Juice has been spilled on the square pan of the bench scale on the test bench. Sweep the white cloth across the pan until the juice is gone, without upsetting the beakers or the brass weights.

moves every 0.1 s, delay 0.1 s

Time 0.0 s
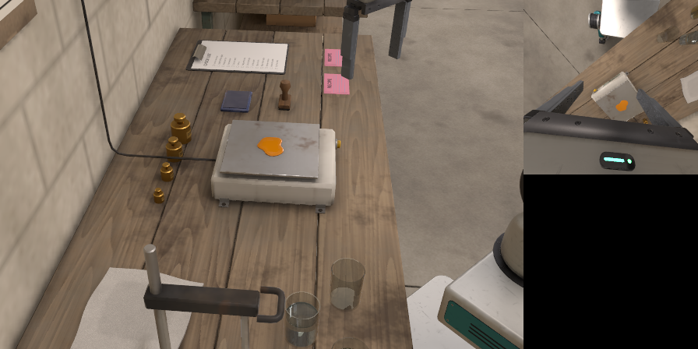C537 R554634516500600500423500436128e600546443

hold
R492504493501498501500
R479510483502496501495
R464516472503493502500
R456520466503492503500
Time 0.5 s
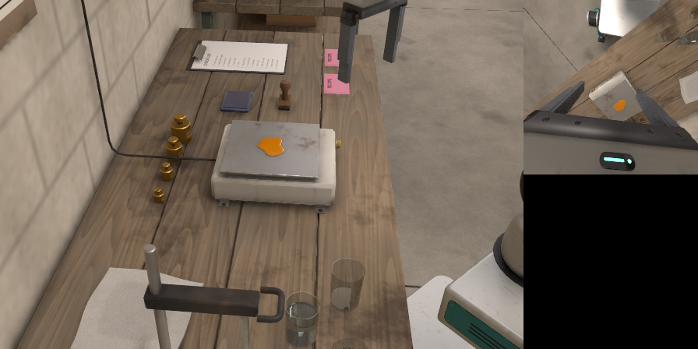C537 R550636513499600501425500434123e600545442

R452522463503491503500
R451523462503490504495
R450523461503490504500
R451523461503490504500
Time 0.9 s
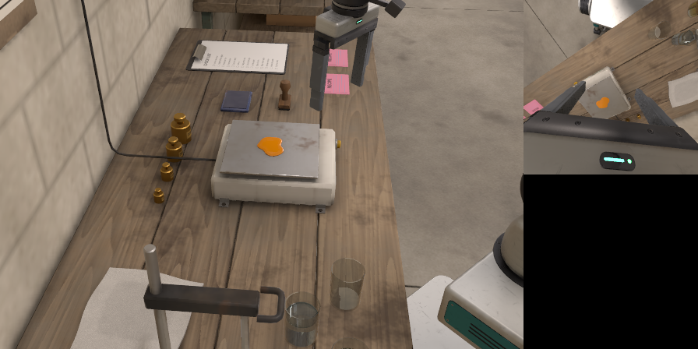C537 R532644498495600505434500425118e597545438

R451523461503490504500
R451523461503490504495
R450523462503490505500
R450523462503490505500
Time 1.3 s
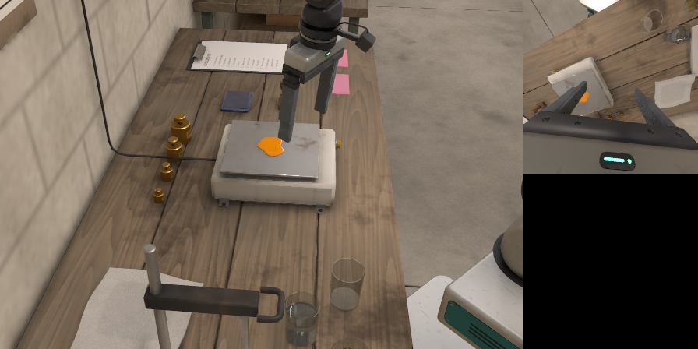C537 R515652485489599508443501418113e592546438

R450523461502490505500
R450523461502490505496
R451523461502491505500
R451524461502491505500
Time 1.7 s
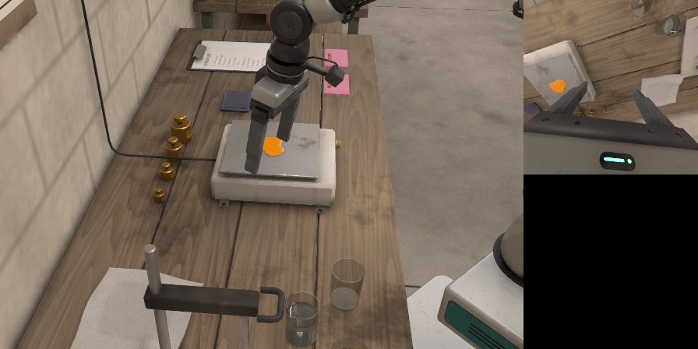C537 R498660471483598509453500412109e583549440

R451526462502491505500
R451527463502491505496
R452529463502491504500
R453530463502492504500
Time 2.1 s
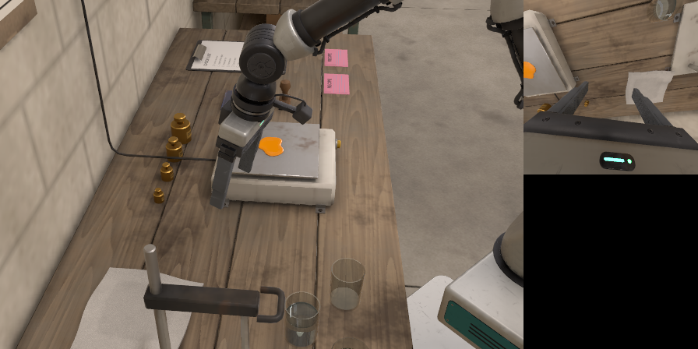C537 R481670458477597509462500407105e571554440

R453531463501492504500
R453532464501492505500
R454534465501493504500
R456536465501493504500
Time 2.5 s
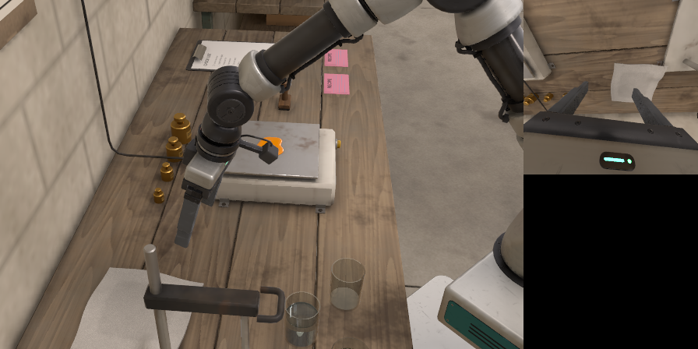C537 R465681446473596508471500404105e558563438

R456537465501494504500
R457537466501494504500
R460535469501495504500
R466531474501495503500
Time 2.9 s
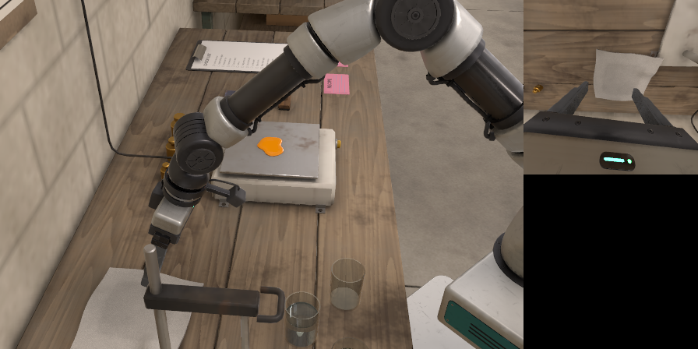C537 R452692435469595507477500403105e548572434

R476522481
hold
R495504497500499501500
hold
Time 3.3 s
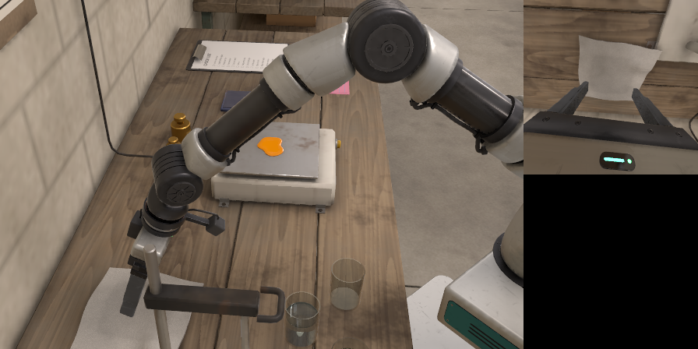C537 R445699429467594507481500402105e539581430

R500500500
hold
R497506500
R492516499500499500500
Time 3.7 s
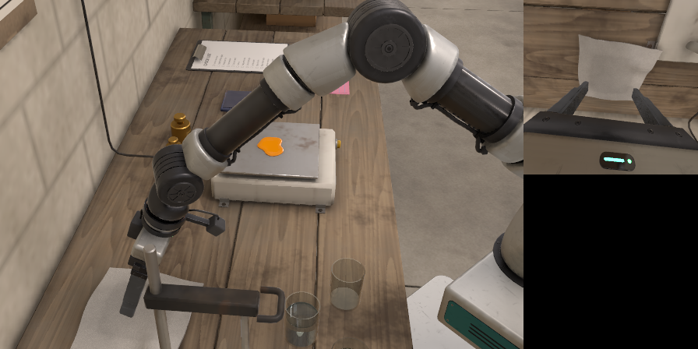C537 R445699429466594507481500402105e540581430

R488528498
R487534498
R490535498500499500500
R494531499
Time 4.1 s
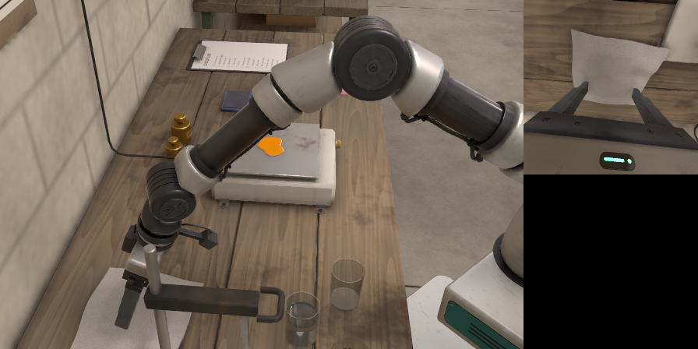C537 R440710428467594506483500402105e534590430

R497523500
R499513501500500501484
hold
R502505500500500500490
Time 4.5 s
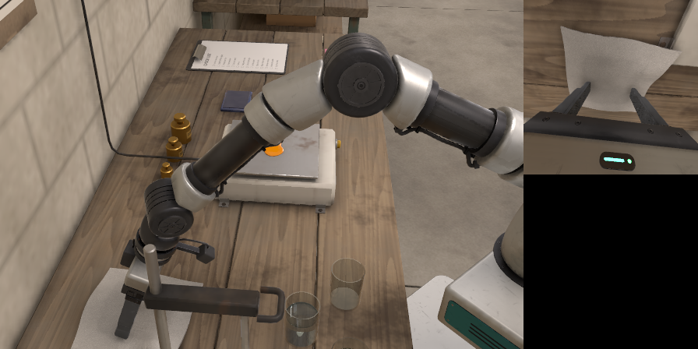C537 R440715428466594506483500401090e532593430

R502504500500500499490
R503504499500500499490
R503504499500500499490
R504504499500500499490
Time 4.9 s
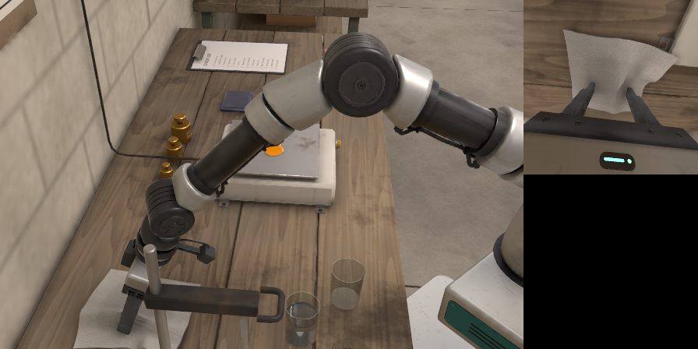C537 R440715428466594506483500401070e532593430

R504504499500500499490
R504504500500500499490
R504504500499500499490
R504504500499500499490
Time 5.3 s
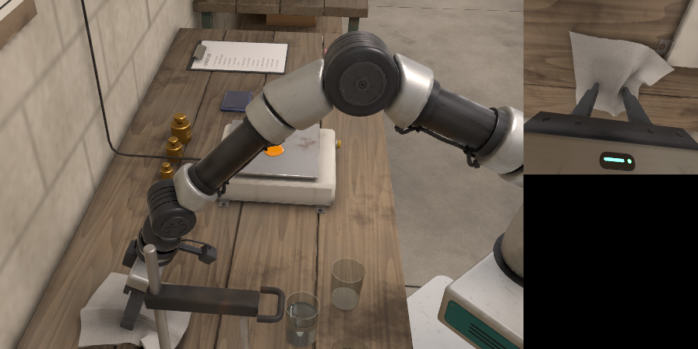C537 R440715428466594506483500401051e532593429

R503504499500500499490
R503505499500500500490
R502505499500500500490
R502504499500500499490
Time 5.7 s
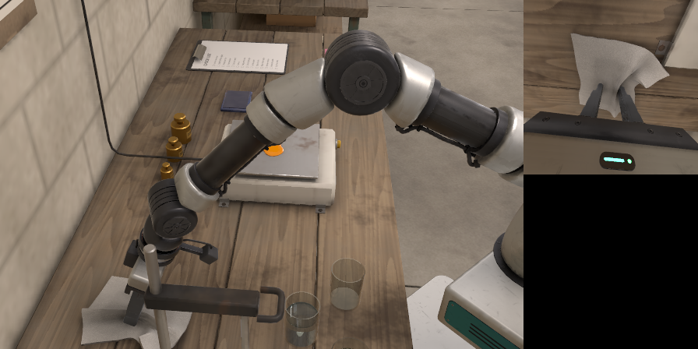C537 R441715428466594506483500401032e533592429

R502505500500500499490
R501505499500500499490
R501505500499500499490
R502505500500500499491
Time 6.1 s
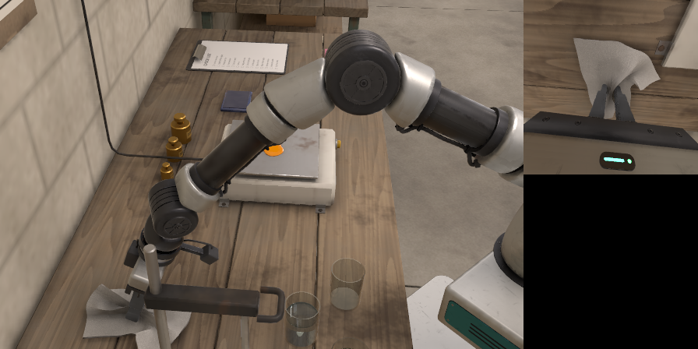C537 R441715428466594506483500401013e533592429

R502504500500500499493
R502504499500500500495
hold
R501502499
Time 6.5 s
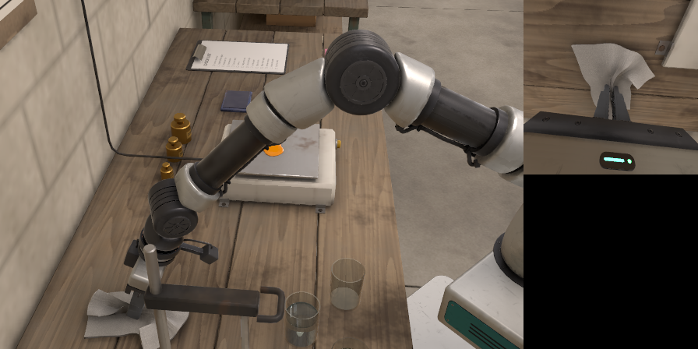C537 R441715428465594506483500401008e533592429

R501498499
R501489499
R501477499e508487506
R500460500
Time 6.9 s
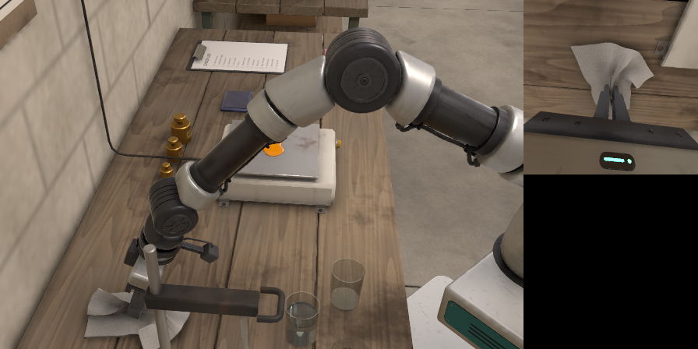C537 R441712428466594506483500401008e534590430

R500447501
R500439500
R501436501
R504437505500501499500
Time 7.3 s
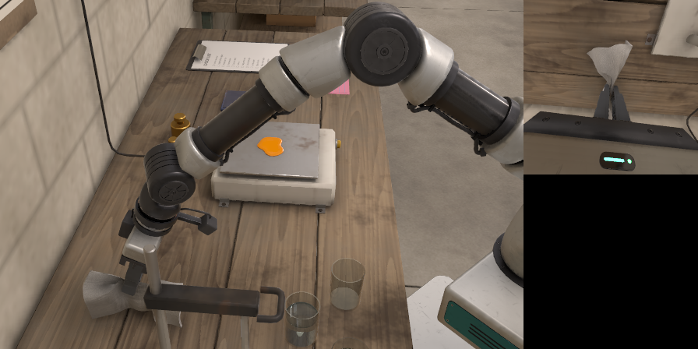C537 R441692428466594506483500401008e540580432

R508439511
R515447523500503499500
R522457534500505499500
R529472544500507499500
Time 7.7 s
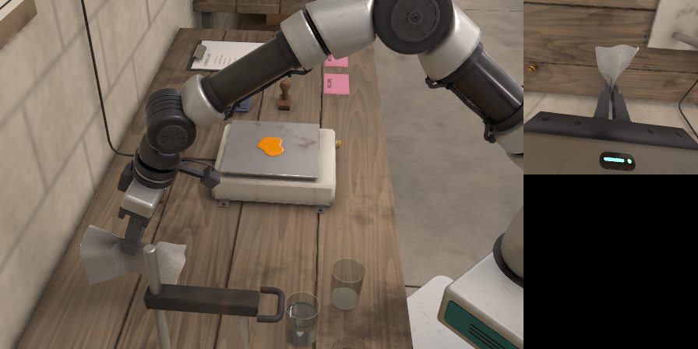C537 R445673435467594507480500402008e549570434

R533484550500507499500
R536493554500507499500
R536498555499508499500
R536499555500508499500
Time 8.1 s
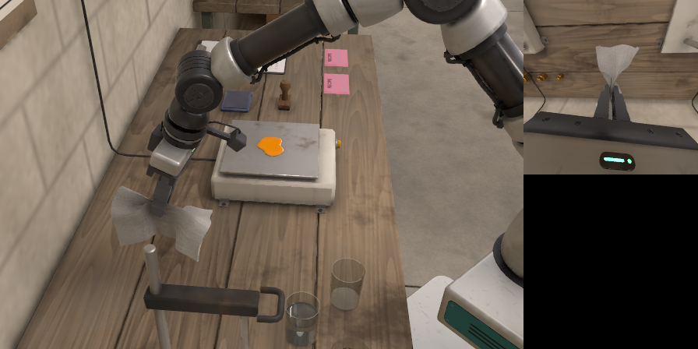C537 R457669452468594509472500404008e559563440

R535500554500508498500
R534500552500508498500
R530500546500507499500
R521501531
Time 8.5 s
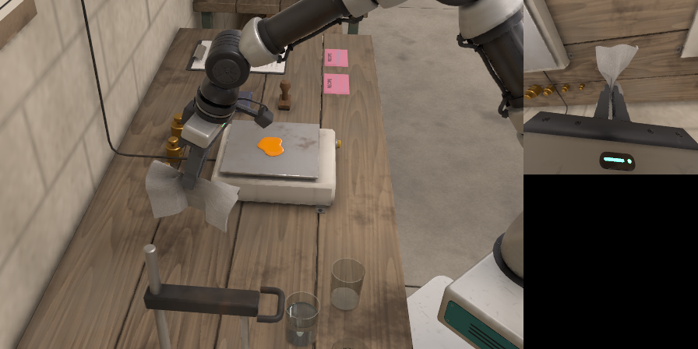C537 R468669470470595512464500407008e565560446

R510500515
R503500504500501499500
hold
R500500500
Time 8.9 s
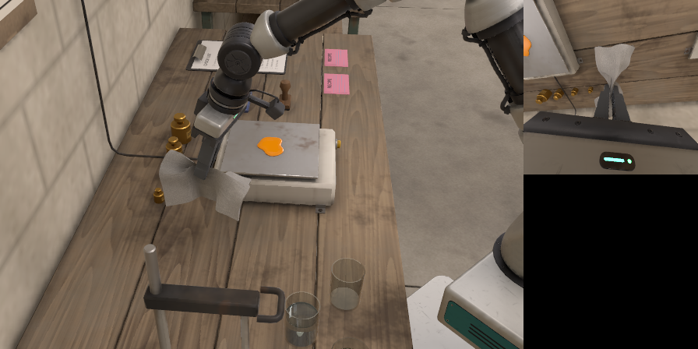C537 R471669474471595512462500407008e567560447

R500500499500501500500
hold
R500500500
hold
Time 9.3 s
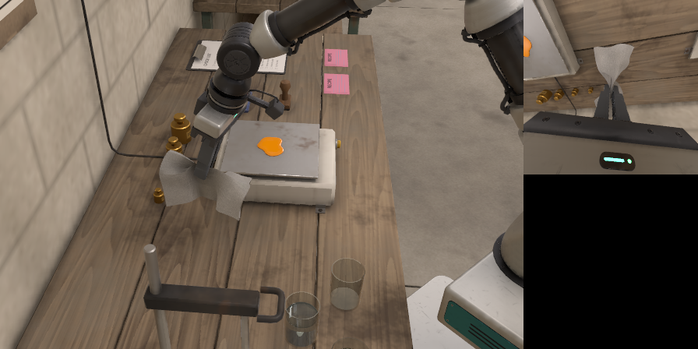C537 R471669474471595512462500408008e567560447

hold
hold
hold
hold
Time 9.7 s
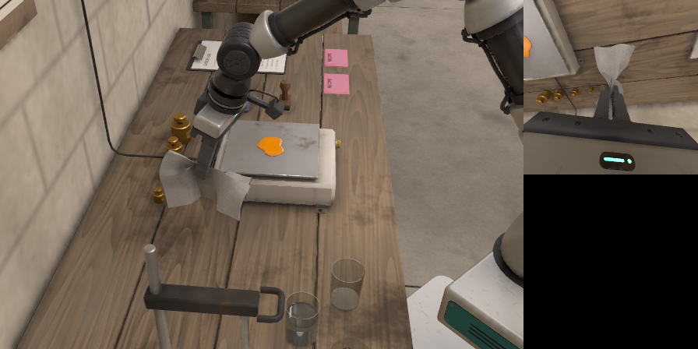C537 R471669474471595512462500408008e567560447

hold
R510500517500502500500
R521500535500504500500
R531500552500506500500
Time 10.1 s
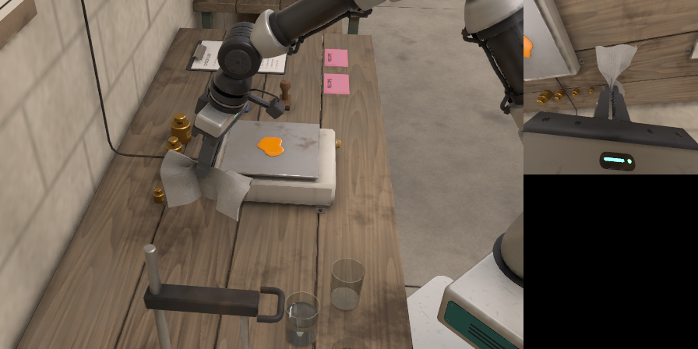C537 R474669479471595513460500408008e568559448

R534500556499507499500
R535501557499507499500
R535502558499508499500
R535506557500508499500
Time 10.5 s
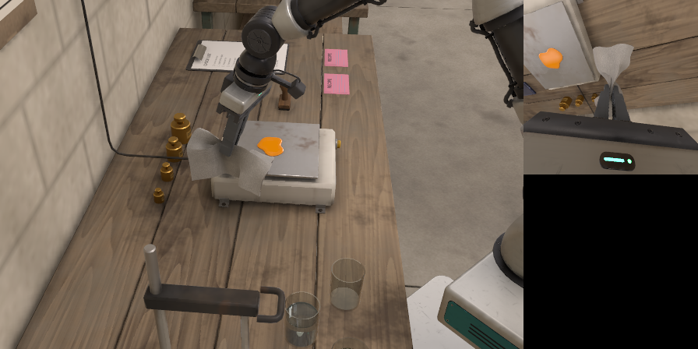C537 R485669498473595514453500412008e574559455

R533512554500507499500
R529524548500507499500
R525534542500507499500e502516527
R519546531500506499500e495520526
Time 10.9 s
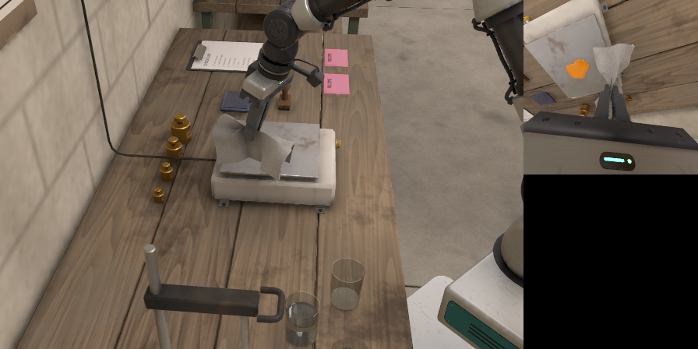C537 R495674514475596516447500415008e576561461

R513551521500505500500
R508551512
R500544505
R481528496502501502500
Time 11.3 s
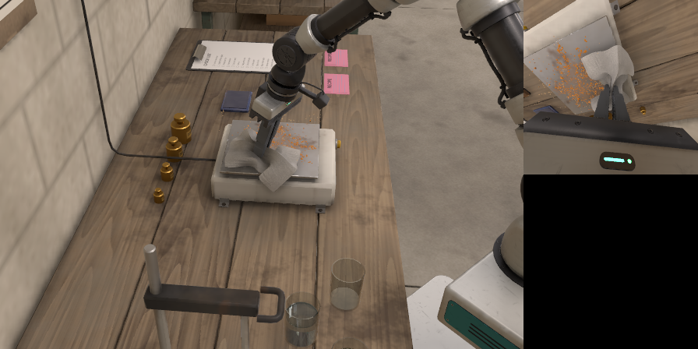C537 R499691521476596517443500418008e574568469

R460514487503501503500
R444508478503500504500
R441508480502500504500
R460508500
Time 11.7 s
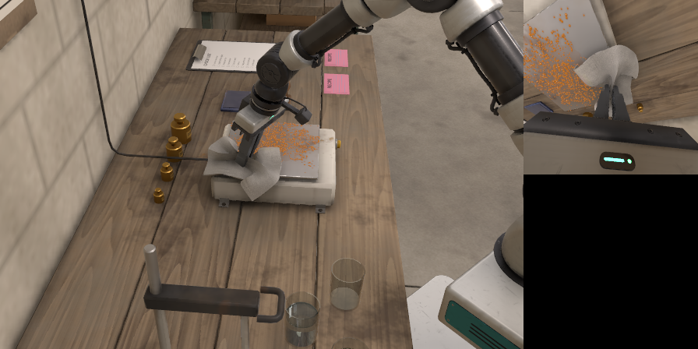C537 R484694517472594520443501418008e563574467

R481508525
R498508550
R506508565
R509508571
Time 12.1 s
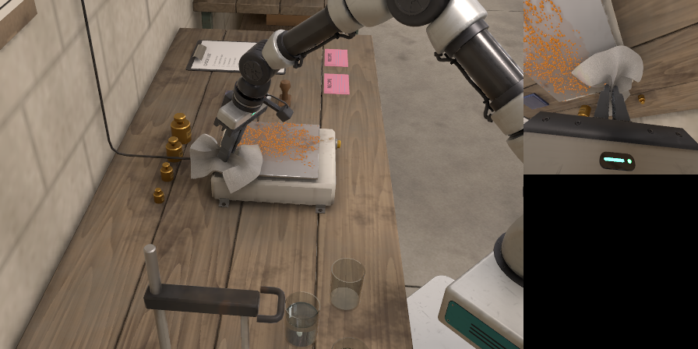C537 R479694529470593521443500418008e562582473

R510508572
R509508573
R509508572
R506508565
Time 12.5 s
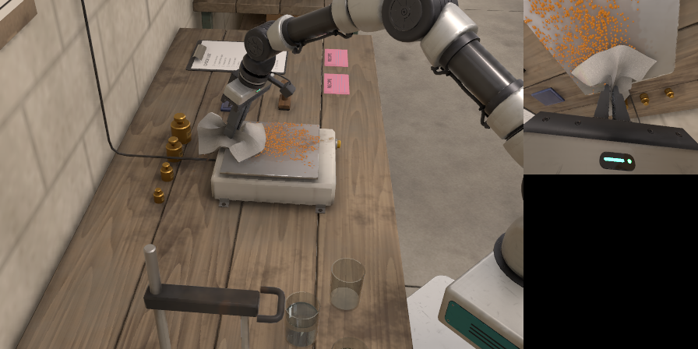C537 R481694550470593520443500418008e564592482

R504508557
R518509538499501497500
R539509518497501494500
R541508491496501494500
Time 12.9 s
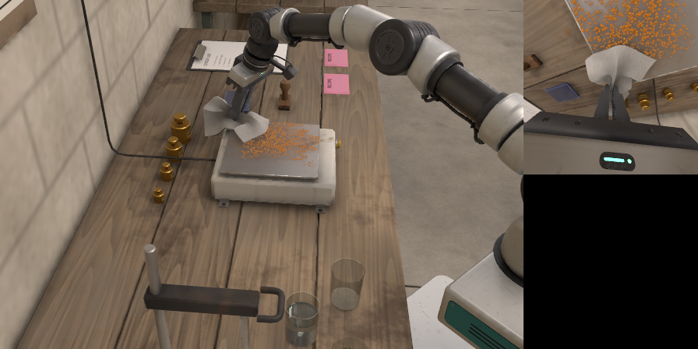C537 R486695569472594520442500418008e564611491

R524507468
R503507446498500497500
R494508433
R493506427
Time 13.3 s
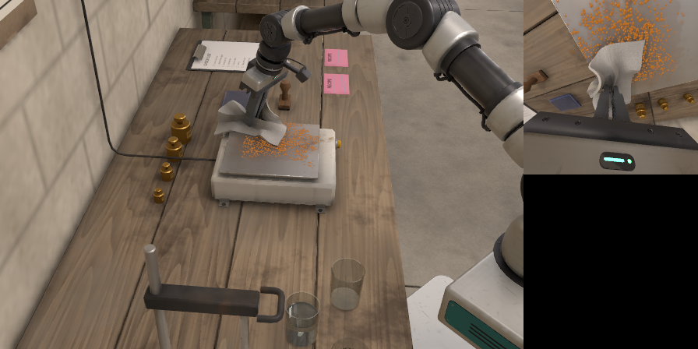C537 R491695558475595518442500419008e568599489

R494506425
R493506424
R493507424
R493506429
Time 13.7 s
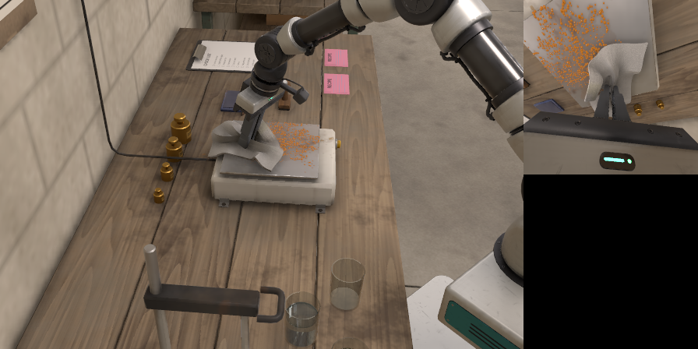C537 R489695531475595519442501418008e566579475

R493506435
R510506451
R533506469
R541506497
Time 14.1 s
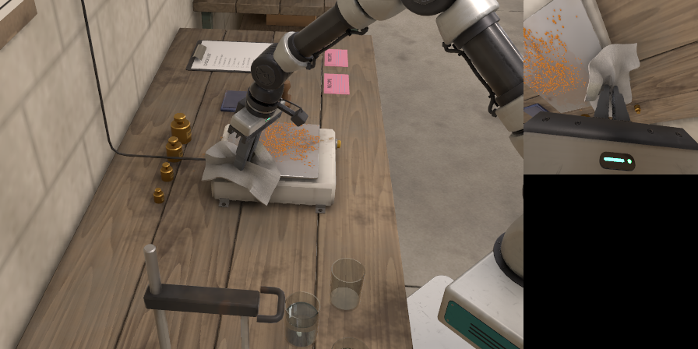C537 R489695515475595519442501418008e564573467

R530506524
R514506547
R508506562
R508506569
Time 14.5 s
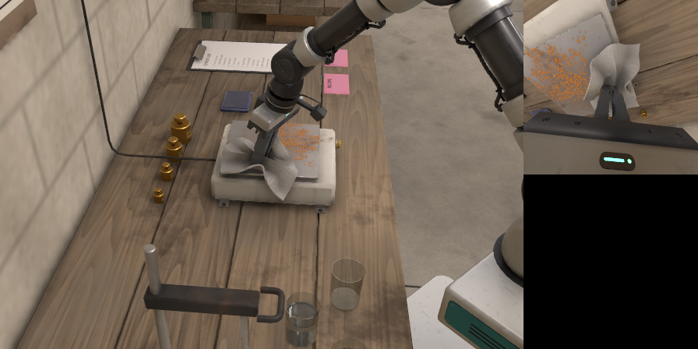C537 R498695523475595518442500418008e570571469

R509506571
R507506556
R506506533
R503506512
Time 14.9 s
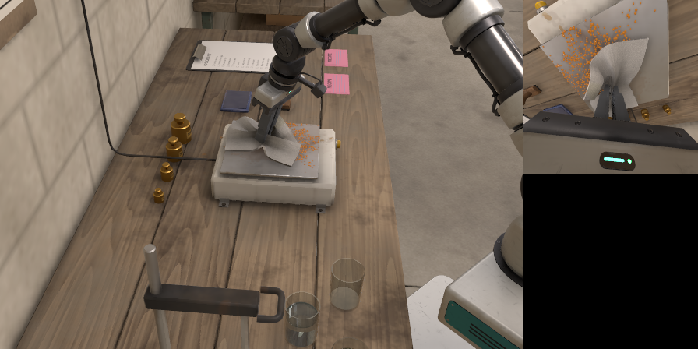C537 R500695545476596517442500418008e573582482

hold
hold
hold
hold
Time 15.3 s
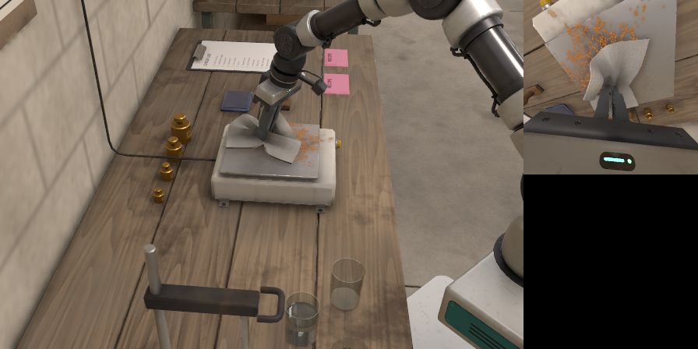C537 R500695546476595517442500418008e573583483

hold
hold
R503506524
R505506547
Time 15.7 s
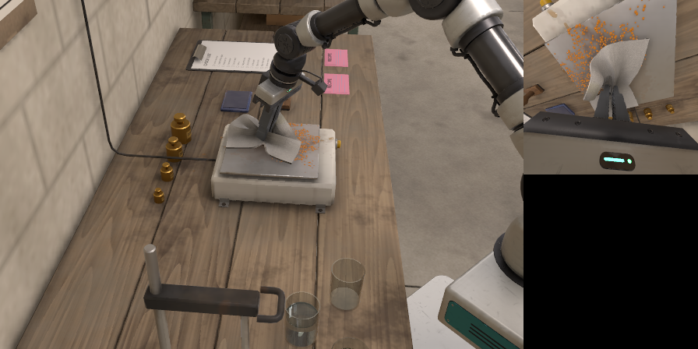C537 R500695547476595517442500418008e573583483

R506507563
R509506557
R525506536
R542506513e528491509
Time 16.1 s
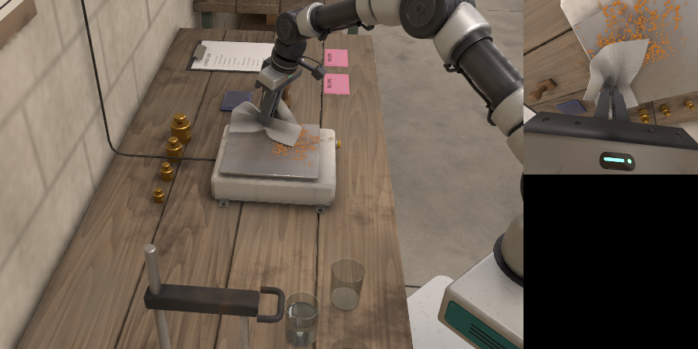C537 R503695566476596517442500418008e574596491

R536506485
R517505463
R498505444
R492506432
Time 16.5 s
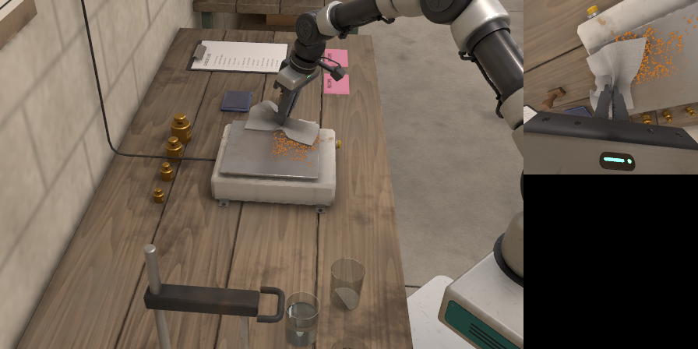C537 R511695560475595518442500418008e581589491

R493506427
R493506426
R493506425
R493506426
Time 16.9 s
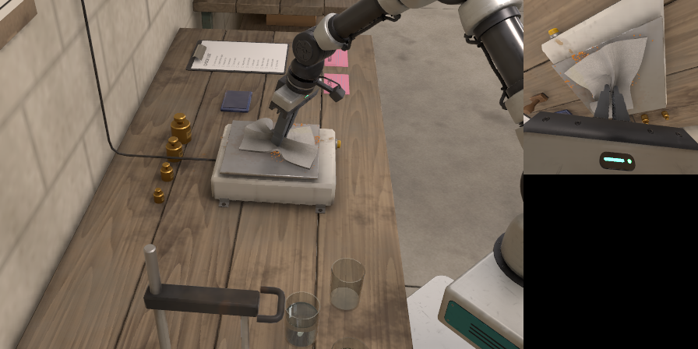C537 R508695534475595518442501419008e578572477

R493506430
R496506439
R517506456
R537506477
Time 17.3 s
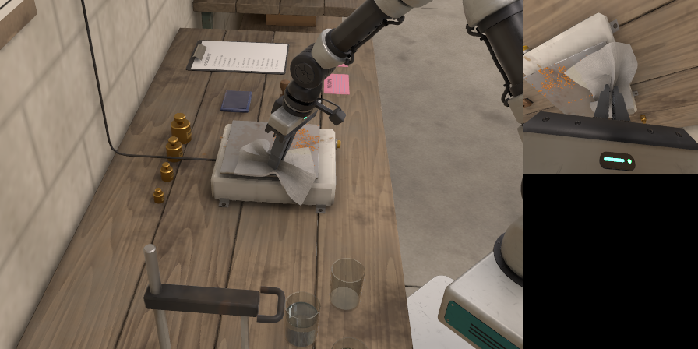C537 R507695514475595518442501418008e576565466

R539505506
R525505531
R511505553
R507505565
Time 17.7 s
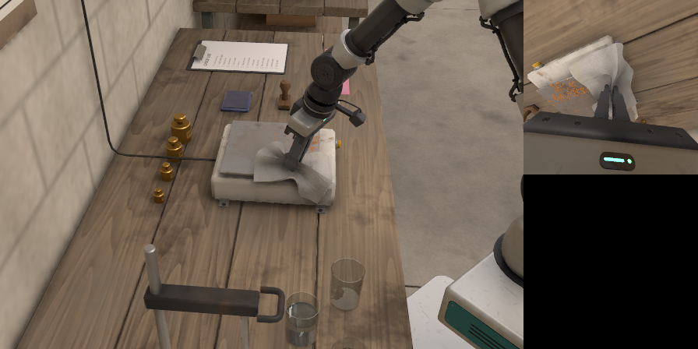C537 R517695520476595517442500418008e582564470

R508505571
R508505572
R509505573
R508505572
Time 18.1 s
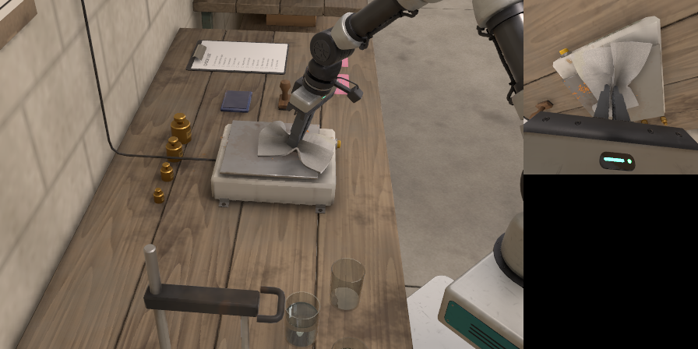C537 R519695544476596517442500418008e586574482

R507505567
R508505558
R525505537
R542505514
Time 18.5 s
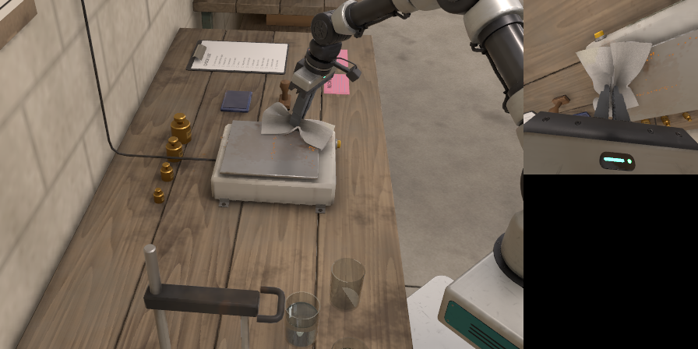C537 R521695562476596516442500418008e587584490

R538505486
R519505463
R498505444
R491506432
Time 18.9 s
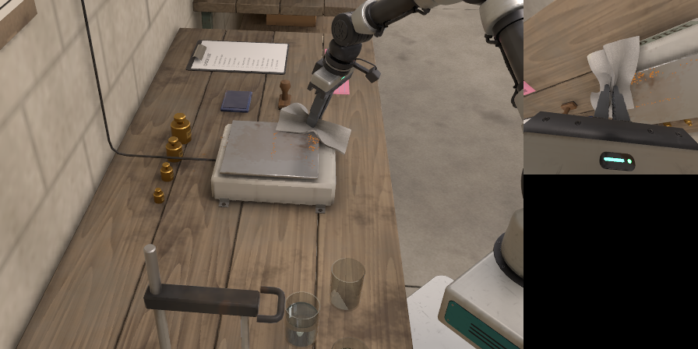C537 R531695558476595518442500418008e593580489

R491506428
R492506426
R493505425
R493505425
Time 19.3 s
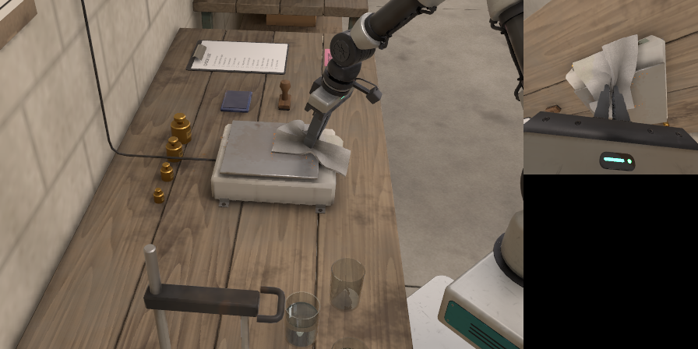C537 R528695532476595518442501419008e590566475

R493506428
R494502435499499499500
R496485451498496499500
R497464467498492499500
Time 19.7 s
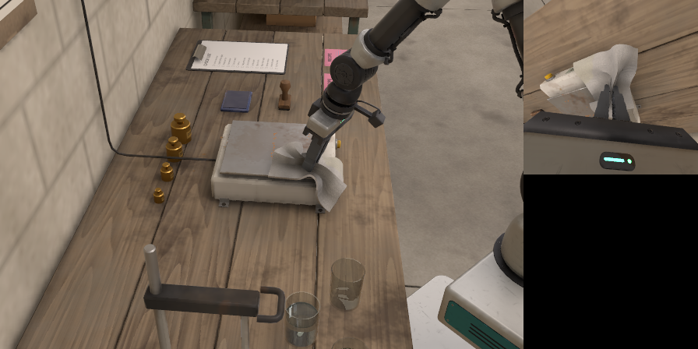C537 R526694510476595517443501418008e586558463

R496445477499488499500
R496438476499484499500
R493441467499481498500
R492448460499478498500
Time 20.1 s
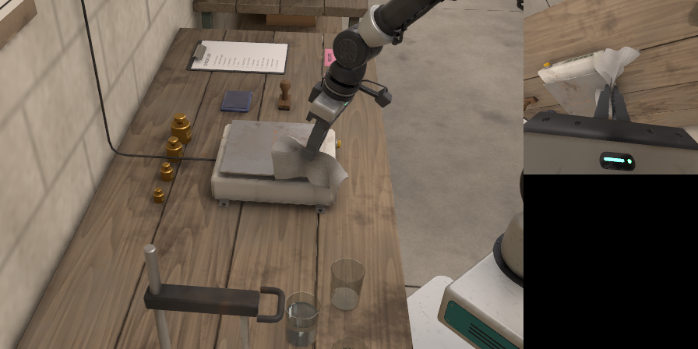C537 R524675502475596513457501410008e596550453

R491457455499478498500
R492466455499479498500
R494480468499485499500
R497490483
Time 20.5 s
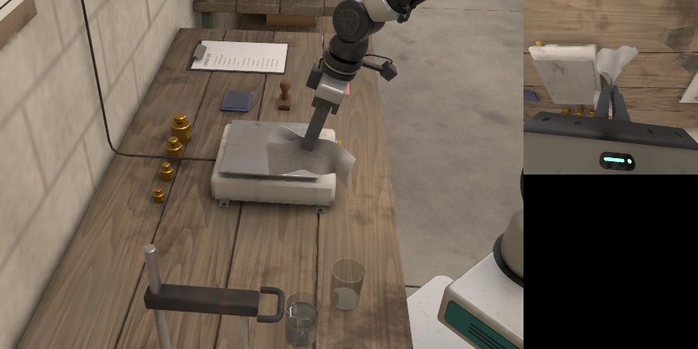C537 R522663488475596507478501402008e600546444

R499498495
hold
hold
hold
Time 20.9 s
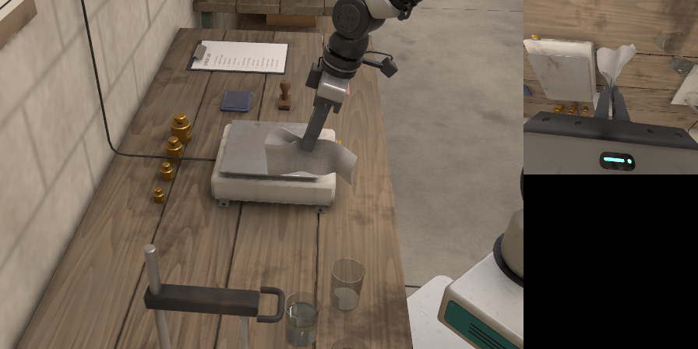C537 R521662486474597505482500402008e601545441

hold
hold
hold
hold
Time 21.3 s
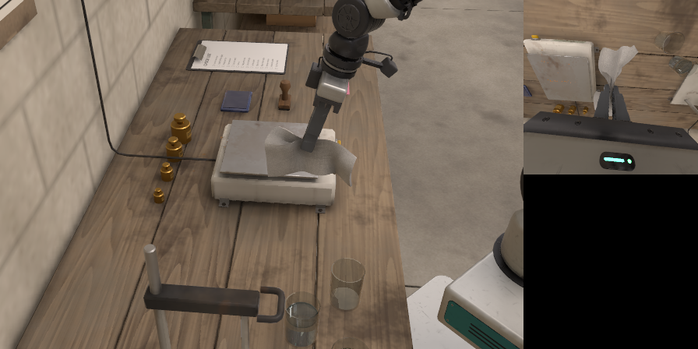C537 R521662486474597505482500402008e601545442

hold
hold
hold
hold
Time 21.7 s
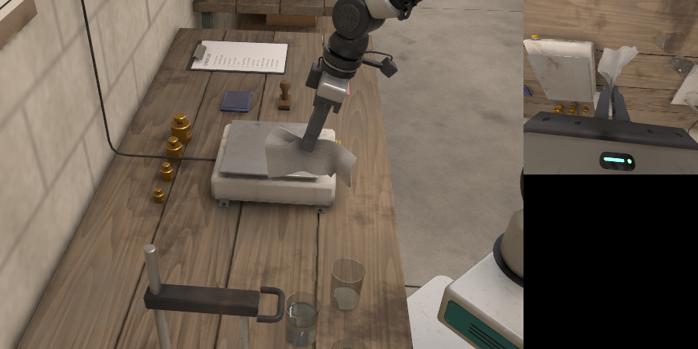C537 R521662486474597505482500402008e601545442

hold
hold
hold
hold
